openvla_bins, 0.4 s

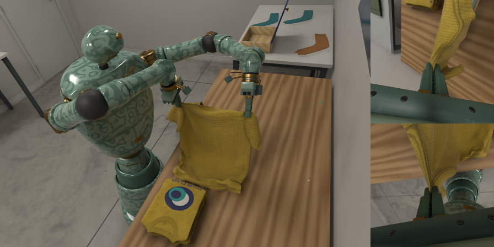R -29 -84 1064, 24 52 82, -34 84 -43, 2. L 242 -35 952, -4 99 13, 42 -10 90, 2. Base. Camera 947, -13 -74 -66

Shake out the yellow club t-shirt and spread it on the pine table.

140 127 156 136 129 125 0 140 127 155 115 128 131 0 128 128 128
